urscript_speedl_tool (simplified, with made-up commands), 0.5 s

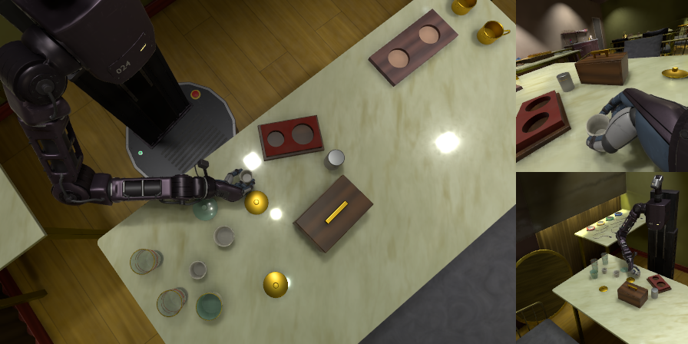R -46 1003 175, 51 62 59, 75 0 -66, 21, tips 13 14 105, 14 60 105, 5 37 58, -8 34 51, -17 33 46. Base. Camera 1043, -1 98 19, 100 1 0

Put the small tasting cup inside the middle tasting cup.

speedl(in_tool([0.116, -0.002, -0.094, 0.00, 0.00, 0.00]), a=5)
rq_move(235)
set_thumb([0.000, 0.002, 0.000])
set_index([0.000, 0.000, 0.000])
set_middle([0.000, 0.000, -0.006])
set_ring([0.000, 0.000, -0.004])
set_little([-0.001, 0.000, -0.004])
set_base([0.000, 0.000, 0.000])
